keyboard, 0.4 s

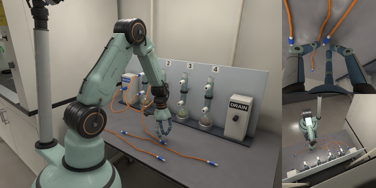R 120 568 889, 10 99 -9, 70 0 71, 20, tips 0 -34 146, 9 5 147, -8 5 147. Base. Camera 629, 0 35 94, 100 1 0

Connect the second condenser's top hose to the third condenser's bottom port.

> f7 w1 x1
